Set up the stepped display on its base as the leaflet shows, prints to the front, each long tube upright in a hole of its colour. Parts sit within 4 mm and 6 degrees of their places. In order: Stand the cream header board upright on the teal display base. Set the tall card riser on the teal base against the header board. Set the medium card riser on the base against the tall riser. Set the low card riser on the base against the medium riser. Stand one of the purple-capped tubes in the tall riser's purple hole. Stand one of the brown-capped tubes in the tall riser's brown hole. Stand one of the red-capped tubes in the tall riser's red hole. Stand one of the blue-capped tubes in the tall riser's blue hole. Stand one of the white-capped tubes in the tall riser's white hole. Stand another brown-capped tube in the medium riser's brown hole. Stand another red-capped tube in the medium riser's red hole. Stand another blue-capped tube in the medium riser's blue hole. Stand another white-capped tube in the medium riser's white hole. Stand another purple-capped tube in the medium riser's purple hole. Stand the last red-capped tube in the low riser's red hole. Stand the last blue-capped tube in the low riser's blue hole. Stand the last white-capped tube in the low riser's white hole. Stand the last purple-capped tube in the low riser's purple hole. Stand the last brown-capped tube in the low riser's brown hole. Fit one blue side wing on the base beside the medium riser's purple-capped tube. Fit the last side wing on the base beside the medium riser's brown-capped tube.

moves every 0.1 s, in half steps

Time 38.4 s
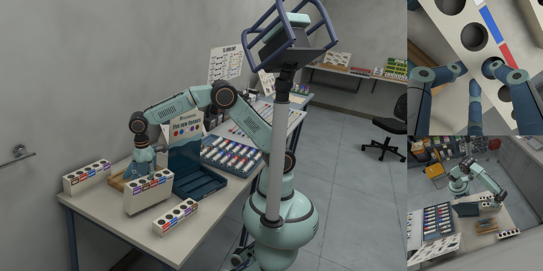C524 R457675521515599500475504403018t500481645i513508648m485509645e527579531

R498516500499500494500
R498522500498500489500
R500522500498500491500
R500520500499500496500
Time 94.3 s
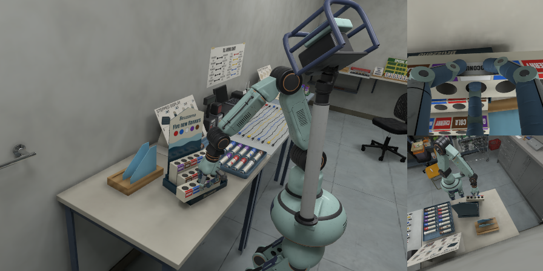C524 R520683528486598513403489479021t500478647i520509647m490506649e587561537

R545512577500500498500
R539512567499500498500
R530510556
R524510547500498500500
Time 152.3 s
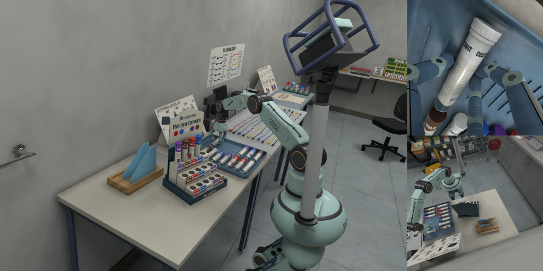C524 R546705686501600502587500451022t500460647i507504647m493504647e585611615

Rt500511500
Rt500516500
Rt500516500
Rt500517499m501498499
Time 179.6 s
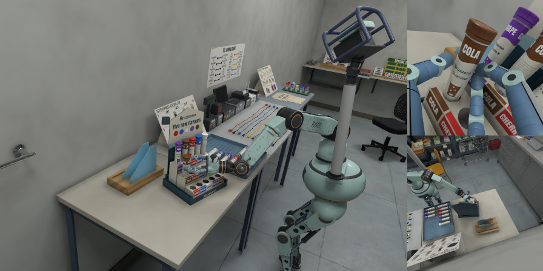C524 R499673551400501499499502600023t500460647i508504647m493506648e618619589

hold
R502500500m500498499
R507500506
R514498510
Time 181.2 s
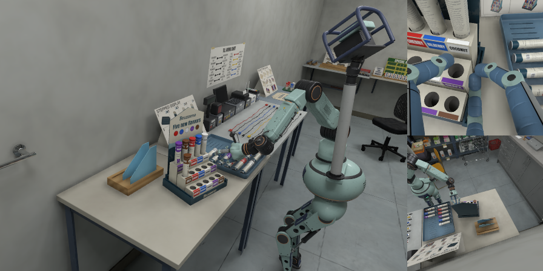C524 R540675585431557544571545554022t500460647i507504647m492504647e635584597

R550520566457544475500
R548524565457546475500
R546528567457546473500
R541530568459544474500
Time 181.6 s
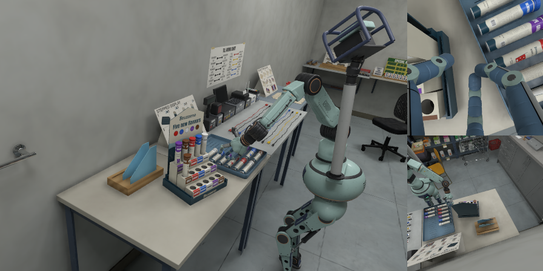C524 R551682599458581540591540513022t500460647i507504647m492504647e636578607

R541532569457544475500
R541532568457544475500
R543532568459544476500
R541532568459544476500
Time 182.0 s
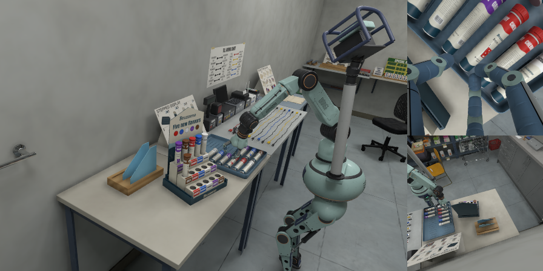C524 R561689614485597522594520473022t500460647i507504647m492504647e635575620

R535528560462538479500
R529522550469532482500
R522516536479522487500
R514510520487512493500
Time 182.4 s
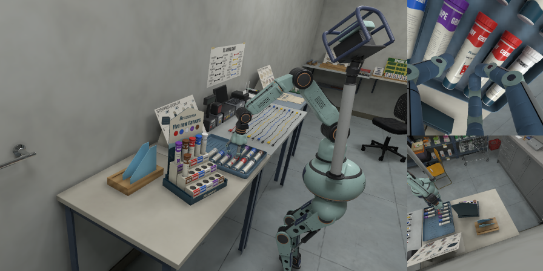C524 R567694624499600503587502452022t500460647i507504647m492504647e634576630

R506506508495506497500
R501502502499502498500
hold
hold
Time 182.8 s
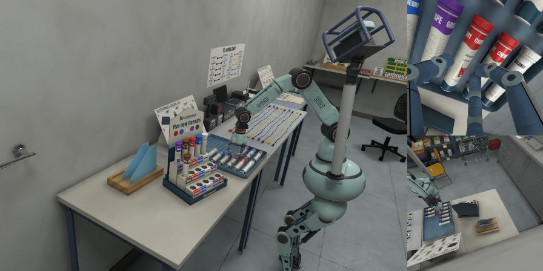C524 R567694624501600501587500450022t500460647i507504647m492504647e633577631

R500504500
R500512502
R501524502
R501534502
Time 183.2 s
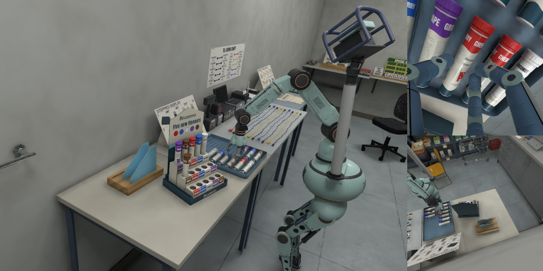C524 R567698624501600501587500450022t500460647i507504647m492504647e632578631

R499538504
R497534503
R497526503
R498514501502500500500
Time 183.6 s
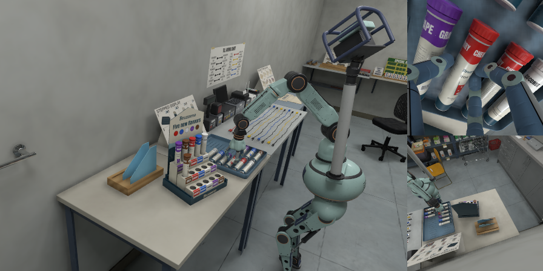C524 R567705625501600502587500450022t500460647i507504647m492504647e628582631

R498506501
hold
hold
R500500500m501499499
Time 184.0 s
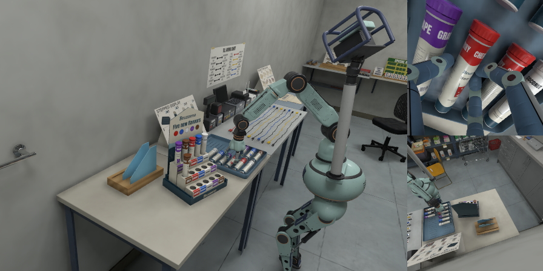C524 R566705625501600502587500450022t500460647i507504647m492504647e628582631

Rt500510500
Rt500515500m502499499
Rt500515500
Rt500515500i499499499m503497499
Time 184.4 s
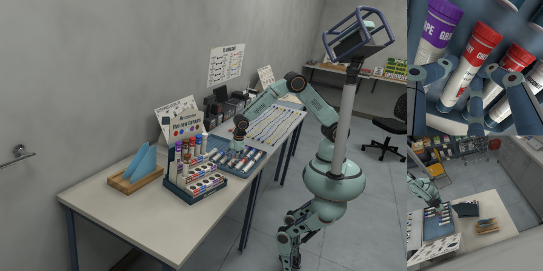C524 R566705625501600502587500450019t500467648i507507648m493507647e628582631

Rt500518498i499496498m503494498
Rt500521495i499492497m503491497
Rt500526491i498489496m503487496
Rt500527489i498485495m504484494
Rt500528488i497483494m505482493
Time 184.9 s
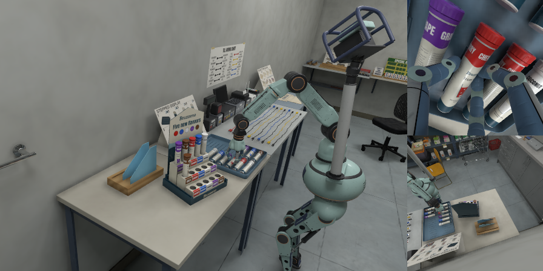C524 R566705625501600502587501450018t500470650i507508647m493508648e628582631

hold
hold
R502488499
R500472498
R498446491504494501500
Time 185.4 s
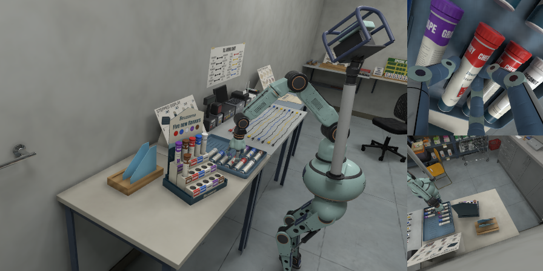C524 R566702625501600502587500450018t500470650i507508647m493508648e629581631

R493426480512486503500t500512494i499493499m500493498
R486418457525474506500t500515492i499490498m500490497
R480422438537462509500t500517492i498487497m501487496
R477422426543454510500t500524490i498484496m502484495
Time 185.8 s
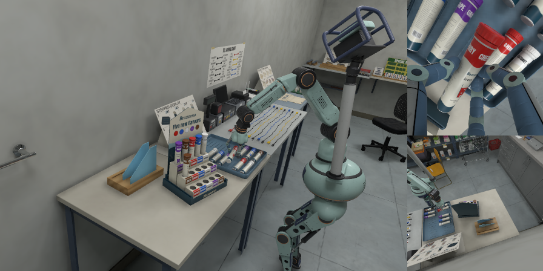C524 R564685617494598519594512468019t500469648i507507648m492507647e636574624

R475424424545450511500t500527488i497483495m504483494
R473426426546450513500i496483494m505482493
R469430425546450515500
R466442428544454515500
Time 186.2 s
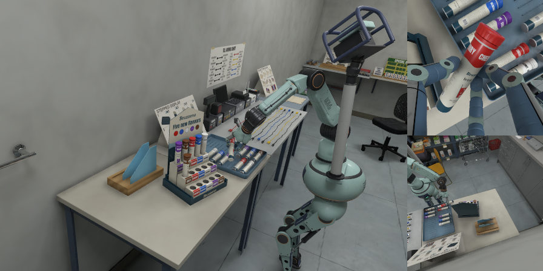C524 R558668601472585545596526512018t500470648i507507648m492507647e641573610

R459452432543454517500
R448464432545454519500
R442474433544454521500
R433486435542454522500
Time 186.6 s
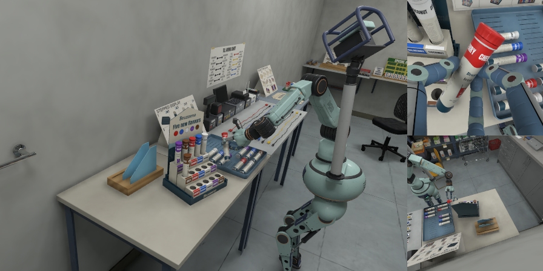C524 R546659586444562555581527552018t500470648i507507648m492507647e640577599

R426496441541456524500
R419508443541456526500
R415516444539456528500
R412518446537456527500
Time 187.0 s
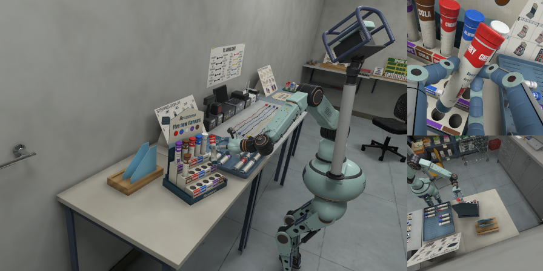C524 R528658573418532547555520581018t500470648i507507648m492507647e634589590

R412520448537456527500
R421518454533460524500
R433516461528466521500
R452512476521476515500
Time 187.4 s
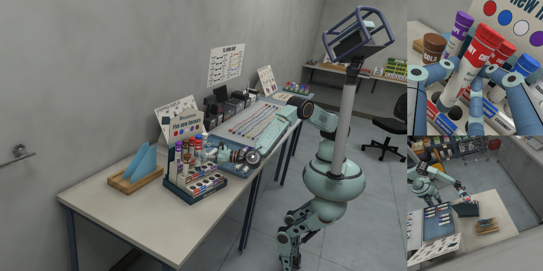C524 R511660560404506526526506596018t500470648i507507648m492507647e625604587

R472510489512484509500
R486506497
R494502501501498502500
hold
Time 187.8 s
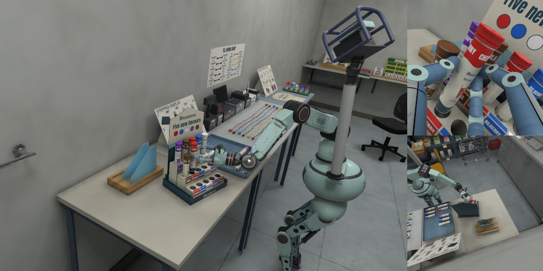C524 R507661558402500520520501598018t500470648i507507648m492507647e623608587

hold
R501500504500498500500
R501500502
R500502500
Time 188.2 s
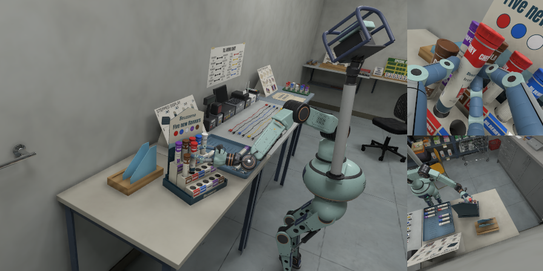C524 R507661558402500519519501598018t500470648i507507648m492507647e623608588

R500506500502502500500
R502510500
R502518500502500500500
R501524502502500500500
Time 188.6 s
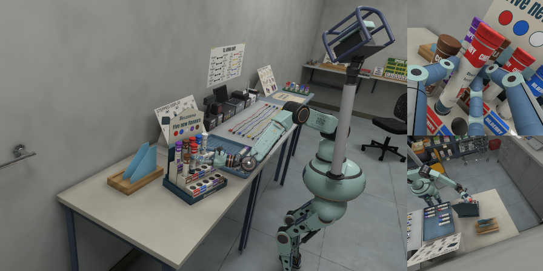C524 R507664558402500520520500598018t500470648i507507648m492507647e623610587

R500530502502500500500
R500532500
R502532500
R501526502
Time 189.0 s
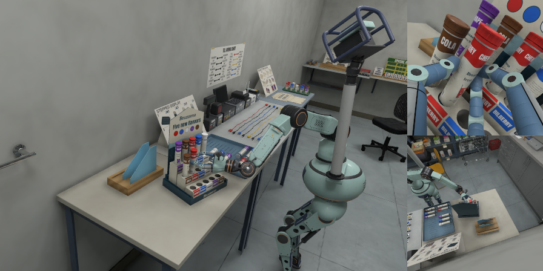C524 R507670559402499520520499598018t500470648i507507648m492507647e621615586

R500518502
R500508502
hold
hold
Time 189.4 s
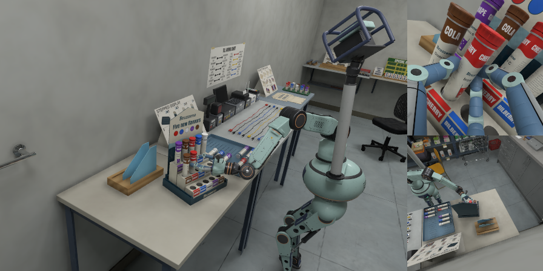C524 R507673559402499520520499598018t500469648i506507648m492507647e621616586

hold
Rt500492500i501496499m502496499
R500500500t500484499i502493497m503494498
Ri502492497m504492497
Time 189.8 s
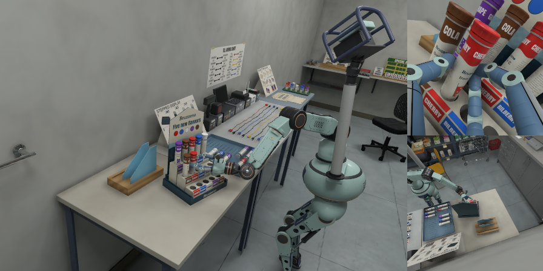C524 R507673559402499520520499598022t500459648i508502646m493503647e621616586

Rt500485497i501494497
Rt500497499i499501500m501501499
Rt500505500i498504501m499504501
Rt500509501i498505502
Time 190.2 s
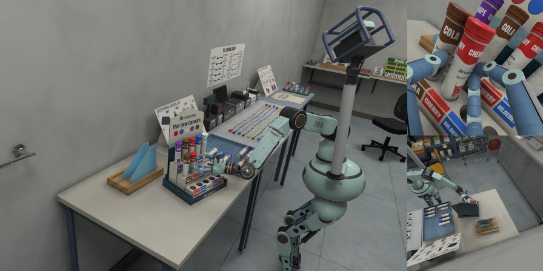C524 R507673559402499520520499598024t500455646i508502646m493502646e621616586

Rt500507501
Rt500504500
hold
hold
R512498501502500500500
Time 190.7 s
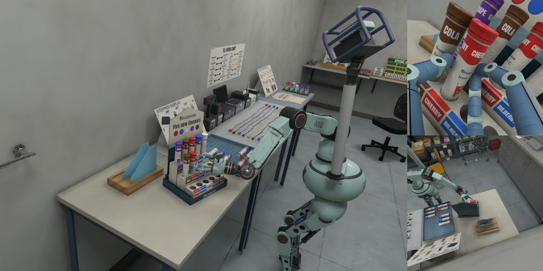C524 R507673559402499520520499598022t500460647i508504647m493504647e621616586

R526496502504502499500
R547492503499504498500
R562490507488510497500
R565492522475524492500
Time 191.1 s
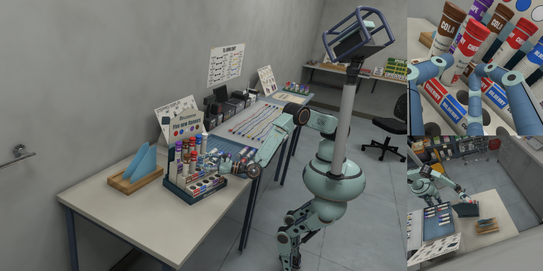C524 R517672560403501523523501597022t500460647i507504647m493504647e624609585

R560496539462534487500
R559500553454540485500
R558500559450544484500
R553502562451546482500
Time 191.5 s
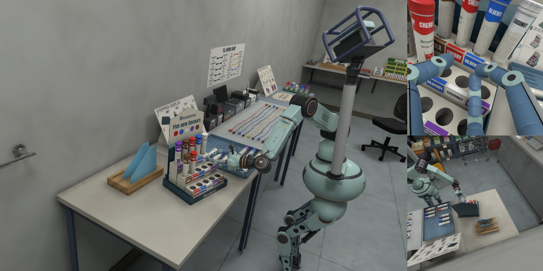C524 R530672572413523544549526583022t500460647i507504647m493504647e630598586

R546506565451544482500
R541512569449544482500
R534516574451544480500
R528520581452544478500
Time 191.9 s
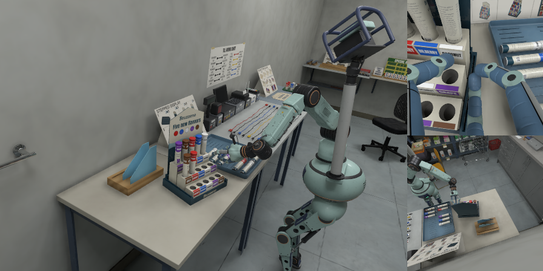C524 R539675587434552555575542550022t500460647i507504647m493504647e632588594

R523522586450544478500
R516526586450544478500
R510530587452542478500
R509532593450542478500
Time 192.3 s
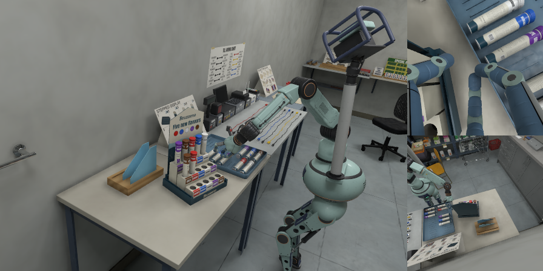C524 R544682606463580547592538507022t500460647i507504647m493504647e631583608

R506532594450542478500
R508534595452542478500
R507534590454538479500
R507532584455536481500
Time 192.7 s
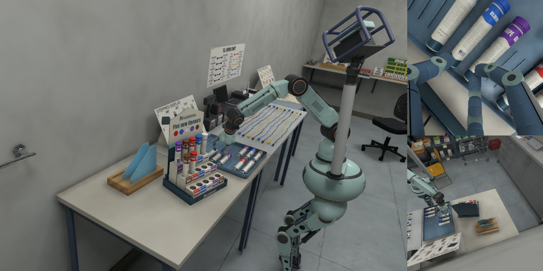C524 R546690626489597522593518468022t500460647i507504647m493504647e626585625

R504526569463530485500
R503518546474520488500
R504512528483514492500
R503506513
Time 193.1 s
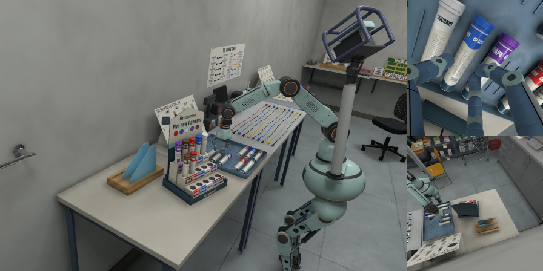C524 R546694636501600502587501451022t500460647i507504647m493504647e622590636

R501502504498502500500
hold
hold
R500504500
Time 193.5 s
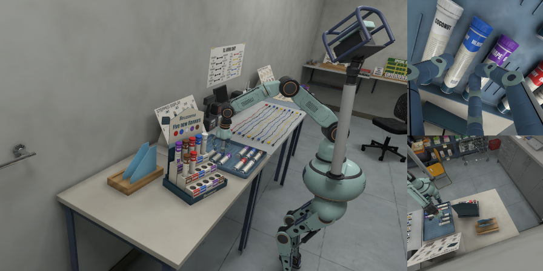C524 R546695637501600501587500450022t500460647i507504647m493504647e622590636

R500512500
R500522498
R499530498
R496536499
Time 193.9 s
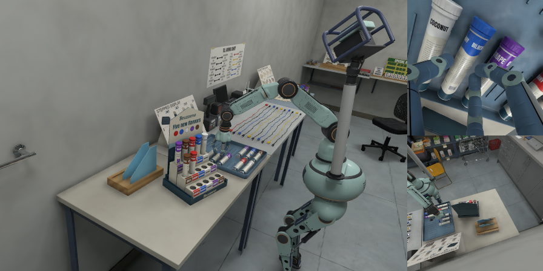C524 R546700637501600501587500450022t500460647i507504647m493504647e620593636

R496534501
R495524503
R498514501
R498504501
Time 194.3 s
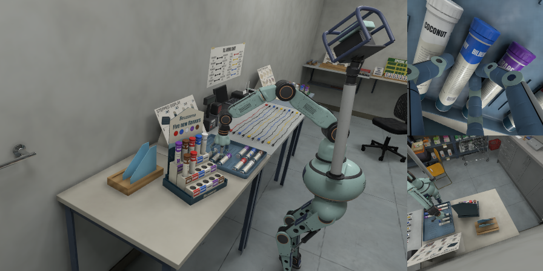C524 R546705637501600501587500450022t500460647i507504647m493504647e618596636

hold
hold
Rm501499499
Rt500510500
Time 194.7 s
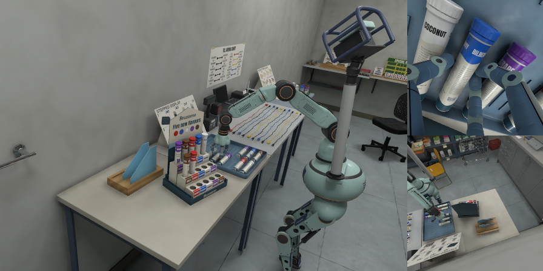C524 R545705637501600501587500450022t500461647i507504647m493504647e618596636

Rt500515500m502499499
Rt500515500
Rt500515500m502497499
Rt500517498i499495498m502494498
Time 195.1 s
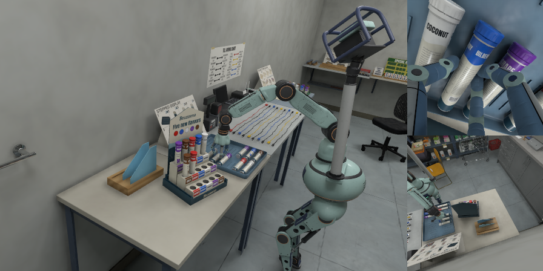C524 R545704637501600501587500450019t500469649i507508648m493508647e618596636

Rt500520495i499492497m503490497
R502504499t500525491i498489496m503487496
Rt500527489i498485495m503484495
Rt500528489i497483494m504483494
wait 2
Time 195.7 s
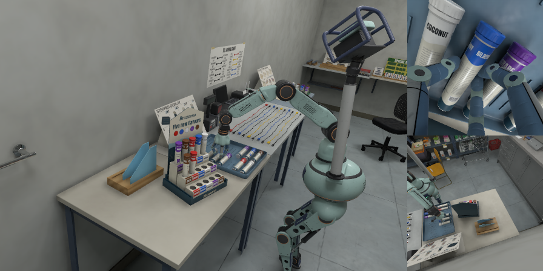C524 R545704637500600501587500450018t500470650i507507647m493507647e618596636

R500490500
R500474498500498498500t500513494i499494499m500494498
R500450492504494501500t500517492i499491498m500491497
R501432480511488505500t500520491i498488497m501488496
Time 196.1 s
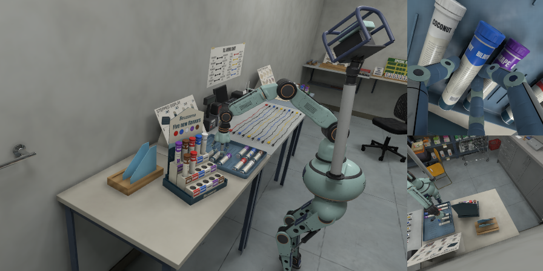C524 R545699636500600502587501452019t500469649i507508647m492508647e620593635

R502430457524476510500t500525489i498485496m501485495
R503438435536466515500t500528488i497483495m503483495
R502442424541460516500i496483494m505482494
R501442418545456519500
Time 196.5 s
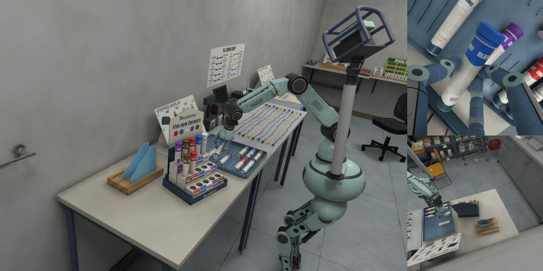C524 R546684624487596525595519476018t500470648i507507648m492507648e628582624

R503444418545456519500
R503442418545456519500
R505446421545456519500
R501446420547454519500
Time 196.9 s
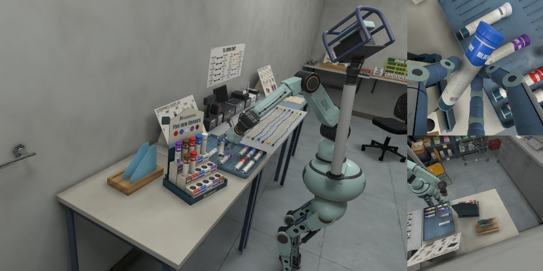C524 R546671607461580546592535517018t500470648i507507648m493507648e637576612

R494452422547456519500
R485460424547456519500
R474470428546456521500
R464478434544458521500
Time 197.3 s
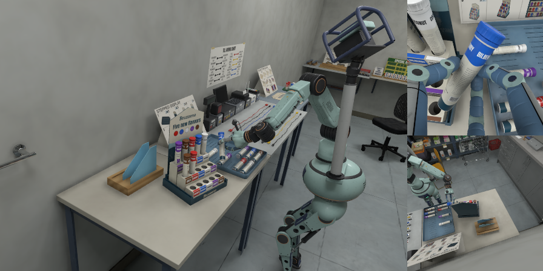C524 R543662591433554552573535558018t500470648i507507648m493507648e640577601

R453488437546458521500
R441496438546458523500
R430506440545456525500
R422512446545458525500
